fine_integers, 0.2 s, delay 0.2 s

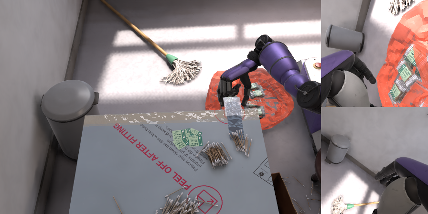R 759 -380 845, 0 0 -100, 100 0 0, 168, tips 26 -19 216, 37 182 218, 7 183 219, -22 184 213, -49 181 180. L 698 -44 113, 4 57 -82, -100 3 -2, 54, tips 26 -27 218, 26 -136 220, 11 -76 130, -18 -71 116, -37 -68 104. Camera 966 1268 1665, 6 -64 -77, -100 0 -7
75950,-37972,84519,-22203,-22204,18,16800,2628,-1856,21618,3683,18241,21829,701,18315,21927,-2186,18386,21279,-4907,18076,18001,69781,-4402,11285,-18392,18854,5513,5351,2613,-2656,21789,2608,-13639,21974,1126,-7614,12951,-1758,-7060,11573,-3721,-6845,10450

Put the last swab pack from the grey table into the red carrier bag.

75945,-37957,84554,-22219,-22211,10,16800,2613,-1849,21619,3689,18233,21832,692,18309,21930,-2195,18378,21282,-4913,18070,18005,68405,-3265,19923,-18382,18715,5837,5354,2605,-2644,21789,2611,-13646,21972,1118,-7600,12938,-1771,-7060,11524,-3646,-6861,10449
